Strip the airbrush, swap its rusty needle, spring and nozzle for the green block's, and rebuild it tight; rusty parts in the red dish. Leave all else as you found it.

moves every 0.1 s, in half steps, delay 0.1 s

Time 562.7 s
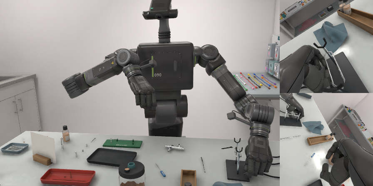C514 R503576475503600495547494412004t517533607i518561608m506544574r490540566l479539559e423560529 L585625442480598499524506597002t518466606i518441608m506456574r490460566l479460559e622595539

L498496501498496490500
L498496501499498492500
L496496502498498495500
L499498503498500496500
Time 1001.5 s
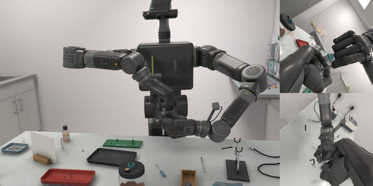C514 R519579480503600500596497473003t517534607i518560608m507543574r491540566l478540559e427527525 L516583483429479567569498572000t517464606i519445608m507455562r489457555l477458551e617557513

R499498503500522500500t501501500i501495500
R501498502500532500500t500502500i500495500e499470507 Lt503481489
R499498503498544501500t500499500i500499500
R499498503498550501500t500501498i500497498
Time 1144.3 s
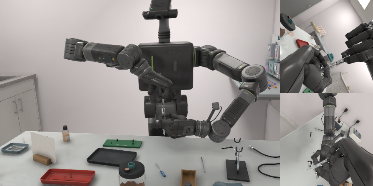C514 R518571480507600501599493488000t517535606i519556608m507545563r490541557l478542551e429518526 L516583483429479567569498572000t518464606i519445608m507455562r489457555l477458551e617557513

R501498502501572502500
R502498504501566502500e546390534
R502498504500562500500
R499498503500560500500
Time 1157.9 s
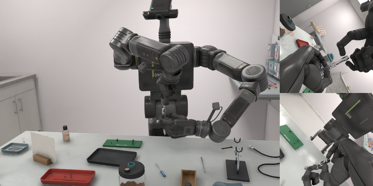C514 R519571481501600510487491599008t518531606i518563608m506544574r490540566l479539560e482513513 L516583483429479567569498572000t518464606i519445608m507455562r489457555l477458551e617556513

hold
hold
R498498505
hold
hold
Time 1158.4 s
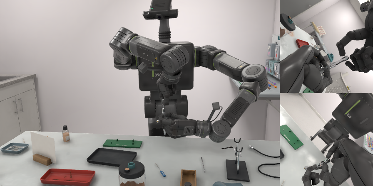C514 R519571481501600510487491599008t518531606i518563608m506544574r490540566l479539560e482513513 L516583483429479567569498572000t518464606i519445608m507455562r489457555l477458551e617556513

Ri500499500
R499498503499500498500t500505500i501495500
R499498503499502498500
R497496503499506498500i501495500e488506497
R497496503500510500500i501495500e483512497
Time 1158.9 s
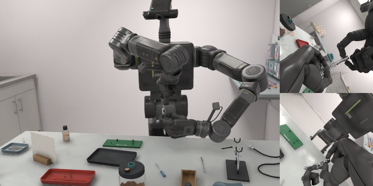C514 R519571481501600509487491599003t518534606i518560608m506544574r490540566l479539560e481513513 L516583483429479567569498572000t518464606i519445608m507455562r489457555l477458551e617556513

R499498503500522500500t500498499i500498499e476514495
R499500503500534500500t500502498i500496497m500500498r500500499l500500499e464516494
R499498503501550502500t501507496i501494495m500500497r500500497l501500497e447522493
R498498501501564502500t501509496i501493496m500500497e428528495
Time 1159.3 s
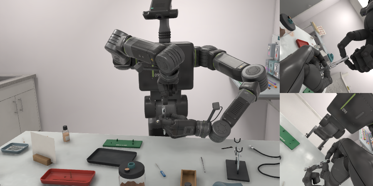C514 R519571481503600509502491600002t517533606i519557608m506544574r490540566l479539559e476515512 L516583483429479567569498572000t518464606i519445608m507455562r489457555l477458551e617556513

R496498502501572502500t501509496i501492497m500500497r500500497l501501497e416530498
R496498500501574502500i501492496m500500497r500500497l501500497e412532504
R496498502503574501500i502491496m500500497e409534512
R498498501503574501500t501509495m500500497r500500497l500500498e413532516
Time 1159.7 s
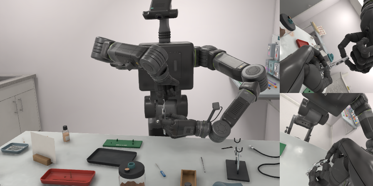C514 R519571481505600508548491587000t517535606i519556608m506544570r490540562l479540556e459521512 L516583483429479567569498572000t518464606i519445608m507455562r489457555l477458551e617556513

R498498501501572502500
R498498501501572502500m500500497r500501497l500500498
R498498501501574502500
R498498501501574502500m500500497l500501498
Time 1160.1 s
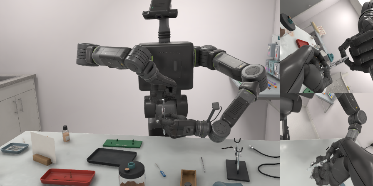C514 R519571480507600506585491551000t517535606i520556608m506544566r491540559l479540553e442524516 L516583483429479567569498572000t518464606i519445608m507455562r489457555l477458551e617556513

R498498501501572502500m500501498r499501499e448470536
R498498501501572502500
R498498501501574502500t501508496i500493496m500501499r499501499l500501499e468442541
R499498503501572502500i501492495r500501499
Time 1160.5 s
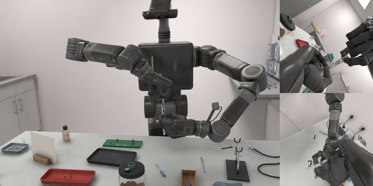C514 R518571480508600503600492501001t517535606i520556608m506545563r490542557l479540552e431518524 L516583483429479567569498572000t518464606i519445608m507455562r489457555l477458551e617556513

R499498503501572502500t502509495i501491495l500501499e506410539
R499498503501574502500r500501499
R502498504501574502500e577364545
R502498504503570501500
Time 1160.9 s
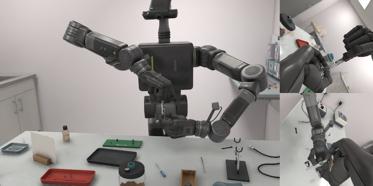C514 R518571480507600499587494451001t518535606i519556608m506545563r490542556l478542551e432500532 L516583483429479567569498572000t518464606i519445608m507455562r489457555l477458551e617556513

R499498503503558501500e621384547
R498498501501546502500e584434531
R498498501501540502500t501506497i501494497e549470516
R496500502500538500500t500504498i500496498e529486507
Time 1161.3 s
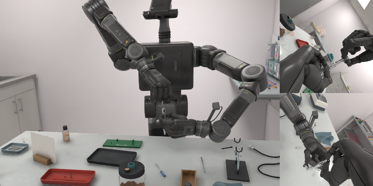C514 R518571480505600498560495420001t518535606i519556608m506545563r490543556l478542550e453477541 L517583483429478567569498572000t518464606i519445608m507455562r489457555l477458551e616556513

R495500502500550500500t501504498l500500501e514500496
R497498503501564502500r500500501e503514481
R499496503501572502500e504524470
R500498504501574502500t501506498i501495498e512528464
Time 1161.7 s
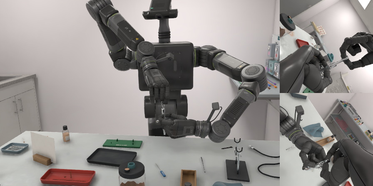C514 R517571480503600497528496404001t518535606i519556608m506545563r490543556l478542551e456477541 L516583483429479567569498572000t518464606i519445608m507455562r489457555l477458551e616556513

R500498504501574502500t501507497i501494497e522532460
R499498503501572502500i502493496r500500499e526536456
R499498503501562502500t501509496i502492496e523538457
R500498504501550502500t501510495i502491495e515538460
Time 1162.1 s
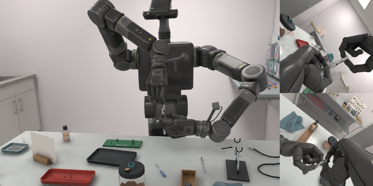C514 R517571480500600497471497404001t518535606i519556608m506545563r490543556l478542551e460485530 L516583483429479567569498572000t518464606i519445608m507455562r489457555l477458551e616556513

R498500505501528502500
R497498503
Rl501500499
hold
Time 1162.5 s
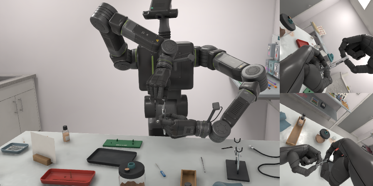C514 R517571481499600497455497411001t518535606i520556608m506545563r490543556l478542551e462488528 L516583483429479567569498572000t518464606i519445608m507455562r489457555l477458551e616556513

hold
hold
hold
R499498498
hold
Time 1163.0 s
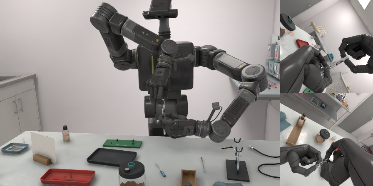C514 R517571481499600497455497411001t518535606i520556608m506545563r490543556l478542551e462488528 L516583483429479567569498572000t518464606i519445608m507455562r489457555l477458551e616556513

R498498501
hold
hold
R499498503500498500500t502506497i500494496e493510494
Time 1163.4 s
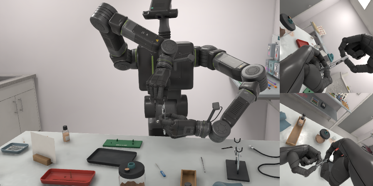C514 R517571480499600497455497411001t518535606i520556608m506545563r490543556l478542551e462488528 L516583483429479567569498572000t518464606i519445608m507455562r489457555l477458551e616556513

R500498500501494502500t500501499i500498499e487518490
R498498501501482502500t500499500i500501500e471524489
R498498501500466500500t500499500i500502500
R498498501499444498500t500498500i500502500
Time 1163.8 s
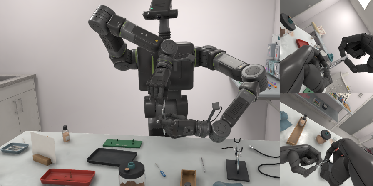C514 R517571480498600498460497408002t518534606i520557608m506545563r490543556l478542551e459491526 L516583483429478567569498572000t518464606i519445608m507455562r489457555l477458551e616556513

R498500501498424496500t500497500i500503500
R498498501500408496500t500495501i500504500e403532519
R500498500500400496500t500495501
R500498500498406496500t500498500
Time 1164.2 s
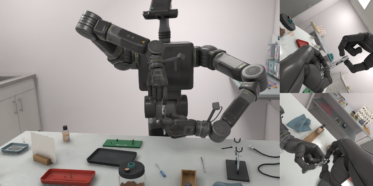C514 R517571480501600498509498400007t518531606i520560608m506545563r490543556l478542551e443496528 L516583483429479567569498572000t518464606i519445608m507455562r489457555l477458551e616556513

R502498499498418495500t500502499i499502500m500499505r500500503l500499503e444540512
R503498501498428496500m500499506r500499503
R504496500498430496500i498501500m500500506r500498507l501498506e463560495
R505498502498430496500m500500506r500499504l500499503e465594480
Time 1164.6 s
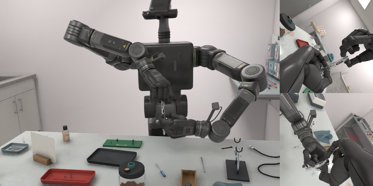C514 R517571479504600499564496424009t518530606i519563608m506544567r490542558l478541553e430504531 L516583483429479567569498572000t518464606i519445608m507455562r489457555l477458551e616556513

R503498501499428498500m500499505e473612475
R501500502499422498500r500500502l500500502e494622467
R501500502498412496500m500500502e519612463
R502500504498404496500r500500502
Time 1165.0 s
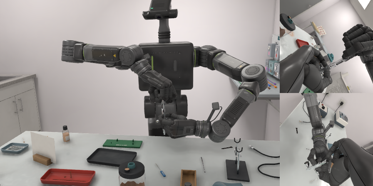C514 R518571479506600501594495465008t518531606i518563608m506543573r490541562l478540556e426525526 L516583483429479567569498572000t518464606i519445608m507455562r489457555l477458551e617556513

R504498505497396497500r500500502l500500502
R507496506497394497500
R507498506498390496500r500500502
R504498505499392498500r500499501l501500501e615500458
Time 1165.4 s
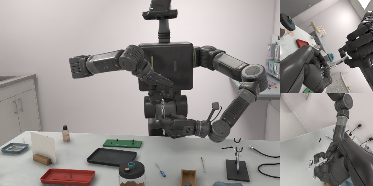C514 R518571480507600505593492535008t518531606i518563608m506544574r490541565l478539559e438537517 L516583483429479567569498572000t518464606i519445608m507455562r489457555l477458551e617556513

R502498505497392499500
R501498506497406499500e605472475
R501498506497426499500e582466488
R498496505496438500500e566442495
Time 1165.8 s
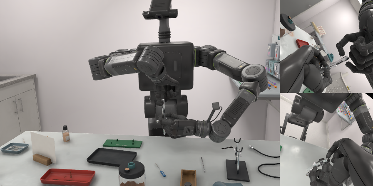C514 R519572481505599509545489589008t518531606i518563608m506544574r490540566l479539560e460536510 L516583483429479567569498572000t518464606i519445608m507455562r489457555l477458551e617556513

R498498505498444501500e564422507
R497498503498446501500e574410513
R499498503497446499500e583414520
R496498502497458499500e567440518
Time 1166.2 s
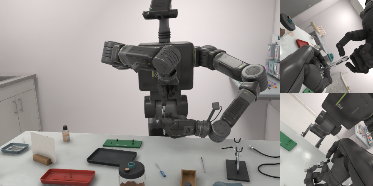C514 R519571481502600510504490599008t518531606i518563608m506544574r490540566l479539560e474522510 L516583483429479567569498572000t518464606i519445608m507455562r489457555l477458551e617556513

hold
hold
hold
hold
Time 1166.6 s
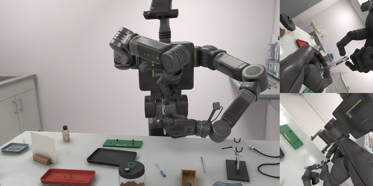C514 R519571481501600509486491599008t518531606i518563608m506544574r490540566l479539560e482514513 L517583483429479567569498572000t518464606i519445608m507455562r489457555l477458551e617556513

R499498503500500500500
Ri500499499
R498498505t499505500i500494499
R496498506499502498500i500495500
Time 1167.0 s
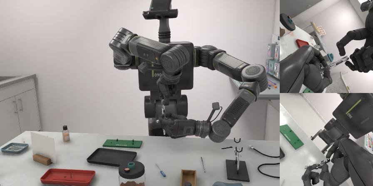C514 R519571481501600509486491599008t518531606i518563608m506544574r490540566l479539560e482514513 L516583483429479567569498572000t518464606i519445608m507455562r489457555l477458551e617556513

R496498506499506498500t500504500i501495500
R497498503500508500500i500495500e488512497
R499498503500516500500t500499499i500498499e480518494
R499498503500528500500t501503498i501496497m500500498r500501498l500500498
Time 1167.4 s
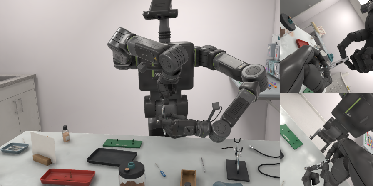C514 R519571481501600509489492599001t517534606i518558608m507544574r490540566l479539560e480514513 L516583483429479567569498572000t518464606i519445608m507455562r489457555l477458551e617556513

R498498501500546500500t501507496i501493495m500500497r500500497e454516494
R498498501501560502500t501508496m500500497l501500497e434528494
R496498502501570502500t501509496i502492496m500500497r500500497e418532497
R496498502501572502500t501507497i502493497m500500497r500500497l501500498e412532504
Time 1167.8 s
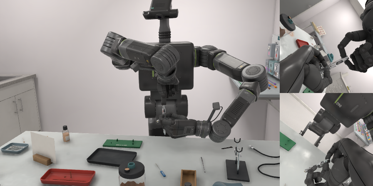C514 R519571481503600508519491598001t518535606i519557607m507544571r490540563l479540558e470518512 L516583483429479567569498572000t518464606i519445608m507455562r489457555l477458551e617556513

R496498502500574500500i501494497m500500497l500500498e409534507
R498498501502574499500i501493497m500500497r500500497l500500498e412536513
R498498501503574501500t501508496i501492496m500500497l500500498
R498498501501572502500i501491496m500500497r500500497l500500498
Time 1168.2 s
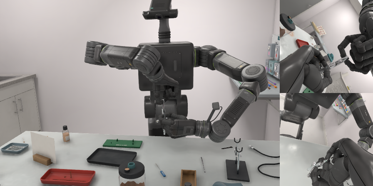C514 R519571481506600507566491575000t518535606i519556608m507544568r491540560l479540555e451524513 L516583483429479567569498572000t518464606i519445608m507455562r489457555l477458551e617556513

R498498501501572502500t501509495m500500497r499501498l500501498
R498498501501572502500m500500497l500501498
R498498501501572502500
R498498501500574500500i502491495m500501499r500501499l500501499
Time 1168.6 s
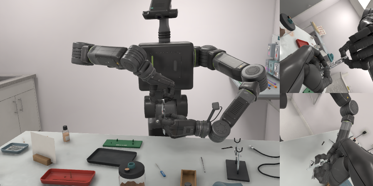C514 R519571480507600504594492532000t518535606i519556608m507544564r490540558l479541552e437523519 L516583483429479567569498572000t518464606i519445608m507455562r489457555l477458551e617556513

R498498501500574500500t501508496i502492496r500501499l500501499e461454539
R498498501501574502500t501509496i502491495
R499498503501572502500r500501499e496420537
R499498503501572502500
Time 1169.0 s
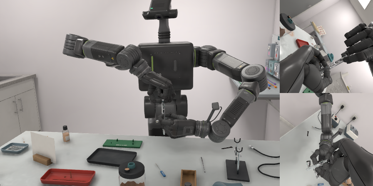C514 R518571480507600501598493480001t518535606i520556608m507545563r490541557l478542551e429514527 L516583483429479567569498572000t518464606i519445608m507455562r489457555l477458551e617556513

R501498502501570502500r500502499e550380539
R502500504503568501500
R500498504502562499500t501508496
R497498503500552500500t501505498i500494497e615398543
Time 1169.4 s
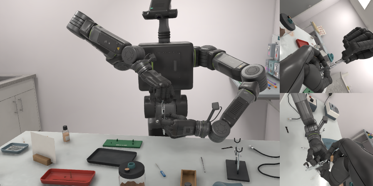C514 R518571480506600498577494436001t517535606i520556608m507545563r490543556l478542551e438491535 L516583483429479567569498572000t518464606i519445608m507455562r489457555l477458551e616556513

R497498503501544502500t501504498i500495497e583440529
R499500503503538501500i500496498e544476511
R496500500503546501500e519496498
R496498502500558500500r500500501e502512486
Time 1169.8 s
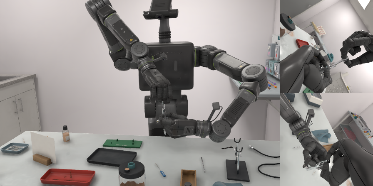C514 R518571480504600497552495415001t518535606i519556608m507545563r490543556l478542551e455476542 L516583483429479567569498572000t518464606i519445608m507455562r489457555l477458551e616556513

R497498503498570501500e499522474
R499498503501572502500i501495498e506528464
R500498504501574502500t501506498i501494497e517530460
R500498504501574502500t501507497r499500499e526536456
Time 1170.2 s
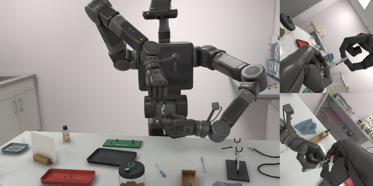C514 R517571480502600496510496401001t518535606i519556608m507545563r490543557l478542551e456479538 L516583483429479567569498572000t518464606i519445608m507455562r489457555l477458551e616556513

R500498504501570502500t501508497i501493496e525540454
R499500503503556501500t501509496i501492495e521542458
R497498503501538502500i501491495e512534468
R497498503501520502500t502510495i502491495
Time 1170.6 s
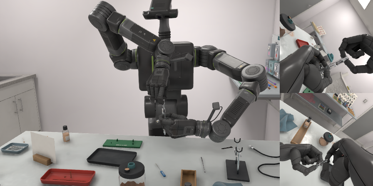C514 R517571480500600497463497407001t517535606i519556608m507545563r489543556l478542551e460487529 L516583483429479567569498572000t518464606i519445608m507455562r489457555l477458551e616556513

R497498503t502508496i502492496
Rt501505498i501495497
Rt500504498i500496497
Rt500503498i500497498
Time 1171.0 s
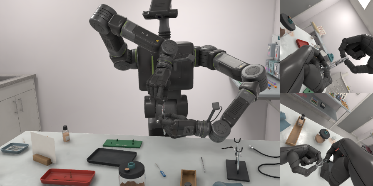C514 R517571481499600497455497411001t518535606i519556608m507545563r489543556l478542551e461489527 L516583483429479567569498572000t518464606i519445608m507455562r489457555l477458551e616556513

R499498503500498500500t501501499i501499499
R501498502501494502500t501500500i501500500e490512493
R501498502500482500500t500499500i500501500e471524489
R498498501500468500500t500498500i500502500
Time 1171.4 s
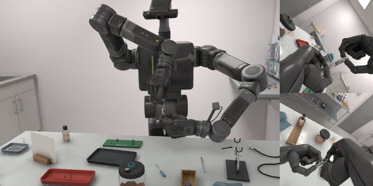C514 R517571481498600497456497410002t518534606i519557608m507545563r489543556l478542551e460490526 L516583483429479567569498572000t518464606i519445608m507455562r489457555l477458551e616556513

R498498501499446498500t500497501i500502500
R498498501499424498500t500495500i500504500
R498498501498408496500m500500501r500500501e403532519
R498498501498400496500t499499500i499504500m500499505r500500503l500500503
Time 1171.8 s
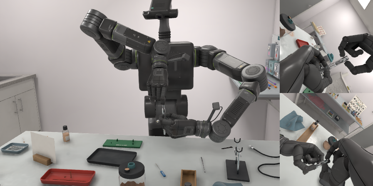C514 R518571480500600497491497400006t518531607i519560608m507545563r489543556l478542551e448494527 L516583483429479567569498572000t518464606i519445608m507455562r489457555l477458551e616556513

R500498500498406496500t499502500m500498507r500498506l500499503
R502498499498416496500m500498508r501496505l501498506
R502498499498424496500t500501500m500500506r500498505l501499503
R504496500498428496500r500499504l500500503
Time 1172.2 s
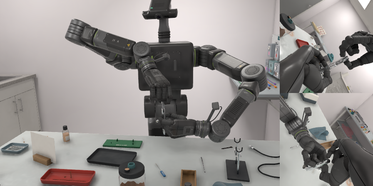C514 R518572480503600497554496416008t517531606i518563608m507543570r490541561l478540555e432503530 L516583483429479567569498572000t518464606i519445608m507455562r489457555l477458551e616556513

R504496500498430496500m500501502l500500502e469582485
R503498501499430498500r500500502
R499500503499424498500
R502498504499418498500l500500501
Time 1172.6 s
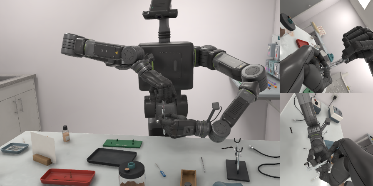C514 R518571480506600500588495452008t517531606i518564608m507544574r490540565l478540558e426517528 L516583483429479567569498572000t518464606i519445608m507455562r489457555l477458551e616556513

R504500505499410498500
R506498504499402498500
R506498504498394496500l501499501e579534452
R504498505498392496500
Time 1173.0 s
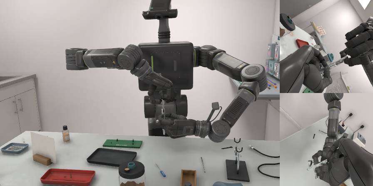C514 R518571480507600504599493513008t517531607i518564608m507544574r490540566l478540559e432530520 L516583483429479567569498572000t518464606i519445608m507455562r489457555l477458551e616556513

R502498505497392497500
R503498507497392499500e617500463
R501498508497400499500e611490473
R501498506498420501500
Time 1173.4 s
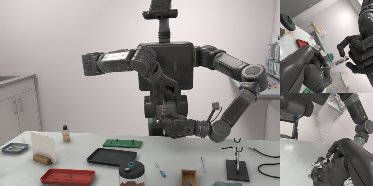C514 R519571481506600507561491579008t517531607i518564608m507544574r490540566l479539560e453533511 L516583483429479567569498572000t518464606i519445608m507455562r489457555l477458551e617556513

R498498505498434501500e577476490
R498498505498440501500e569438502
R497498503498442501500e572414514
R497498503498444501500e581416519
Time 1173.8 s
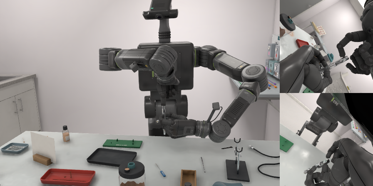C514 R519572482503600509514490599008t517531607i518564608m507544574r490540566l479539560e469527510 L516583483429479567569498572000t518464606i519445608m507455562r489457555l477458551e617556513

R496496502497460499500e562442516
R496496502499482498500
R495500502500496500500
hold
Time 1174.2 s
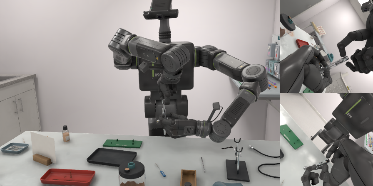C514 R519571482501600509486492599008t517531607i518564608m507544574r490540566l479539560e480514513 L517583483429478567569498572000t518464606i519445608m507455562r489457555l477458551e617556513

R496500502
hold
hold
hold
